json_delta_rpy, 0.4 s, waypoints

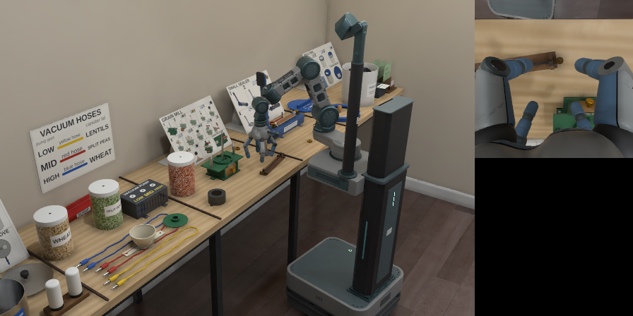R 396 256 111, -1 0 -100, 61 79 0, 97, tips 0 -58 158, 58 0 158, 0 58 158, -56 0 158. Base. Camera -1194 2016 1280, 63 -63 -45, -71 -70 -1

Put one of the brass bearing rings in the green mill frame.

{"arm": {"position": {"x": 10.7, "y": -120.8, "z": -0.3}, "rotation": {"roll": 0.0, "pitch": -0.3, "yaw": 0.0}, "grip": 0.38, "thumb": {"thumb_x": 0.0, "thumb_y": 20.1, "thumb_z": 0.0}, "index": {"index_x": -19.9, "index_y": 0.0, "index_z": 0.1}, "middle": {"middle_x": 0.0, "middle_y": -19.4, "middle_z": 0.1}, "ring": {"ring_x": 19.8, "ring_y": 0.0, "ring_z": 0.1}}}
